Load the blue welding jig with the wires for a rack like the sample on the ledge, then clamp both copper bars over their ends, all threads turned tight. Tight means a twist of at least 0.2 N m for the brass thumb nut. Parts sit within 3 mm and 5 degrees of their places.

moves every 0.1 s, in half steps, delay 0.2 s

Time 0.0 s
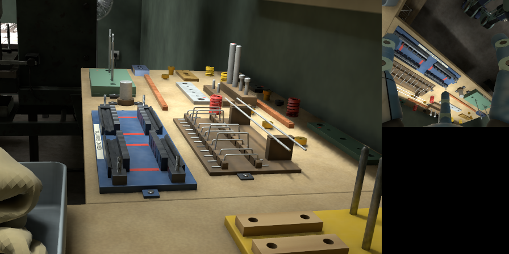C518 R430508432500600500452500588142t500418647i571541647m429541647e356411462

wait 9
R501502504500502500500t500501500i499500500m501500500
R501508522500510500500t500512500i490494500m510494500
R502518545500520500500
R503530575500534500500t500510499i491495499m509495499
R504540600500546500500t500507499i491495499m509495499
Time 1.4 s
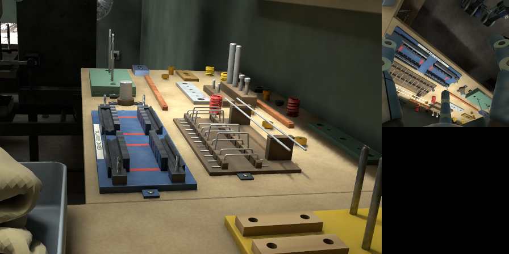C518 R431510437500600500459500591128t500428647i562536647m438536647e356411462

R505544612500552500500t500506500i490495500m510495500
R505544612502552500500t500505500i490494500m510494500
R505546614502554500500t500506500i489494500m511494500
R506548616502554500500t500507500i490494500m510494500
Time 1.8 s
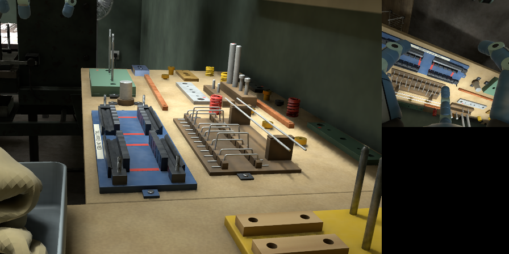C518 R432519460500600499495501600106t500436647i551530647m449530647e358411463

R505546614502552500500t500508500i490494500m510494500
R506546616502554500500t500509500i490494495m510494495
R504546616504554499500t500509500i490494492m510494492
R505546614503554497500t500509500i488493487m512493487
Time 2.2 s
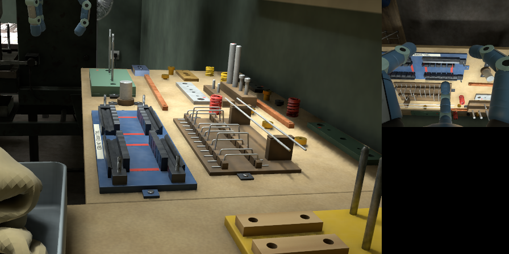C518 R433529485499600499535502593080t500446646i539523646m461522646e367414467

R505546614502552498500t500511495i490494490m510494490
R506546616502552500500t500512492i490494494m510494494
R507544613502552500500t500512489i491495498m509495498
R505542605502550500500t500513491i489494500m511494500
